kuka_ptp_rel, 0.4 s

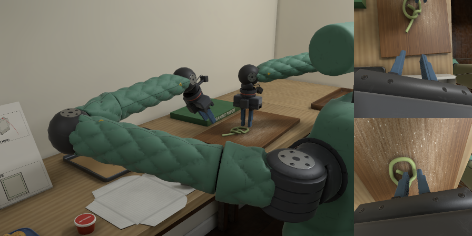R joints 122 59 -119 122 -76 80 -51, 641 -289 59, -1 3 -100, -95 -32 0, 19. L joints 99 36 -88 115 -72 60 -16, 650 -74 129, -4 -57 -82, -100 6 0, 34. Torso joints 547. Camera -317 882 599, 73 -60 -32, -64 -77 -2

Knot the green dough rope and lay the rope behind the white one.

R: PTP_REL {A1 -3.38, A2 0.56, A3 4.04, A4 -7.73, A5 10.50, A6 1.53, A7 -21.04}
L: PTP_REL {A1 -1.86, A2 -4.98, A3 -1.31, A4 -3.48, A5 -2.92, A6 -1.97, A7 1.08}
